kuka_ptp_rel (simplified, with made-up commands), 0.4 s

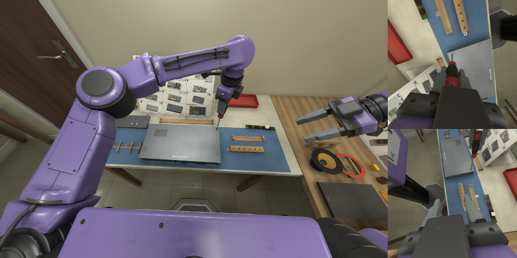R joints 126 101 76 116 -6 -115 -24, 361 -332 259, 3 70 -71, 100 -3 0, 55. L joints 111 -4 83 65 -32 -111 -17, 493 -101 207, 1 1 -100, -85 52 0, 30. Torso joints 664. Base. Head 2 55. Camera 122 3 589, 57 2 -82, 4 -100 0

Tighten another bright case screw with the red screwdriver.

R: PTP_REL {A1 -0.02, A2 0.10, A3 -0.03, A4 0.12, A5 -0.09, A6 0.07, A7 -0.06}
L: PTP_REL {A1 -8.07, A2 0.25, A3 10.85, A4 0.66, A5 -6.14, A6 -10.32, A7 -44.08}
L: GRIP(20.8)
